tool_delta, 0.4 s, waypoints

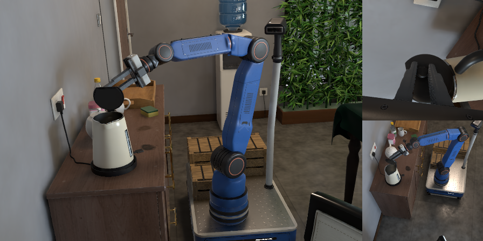R -300 390 1416, -74 38 -56, 34 92 18, 23. Camera 683, -2 35 94, 100 5 0

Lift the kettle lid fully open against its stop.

R505504497505497506493
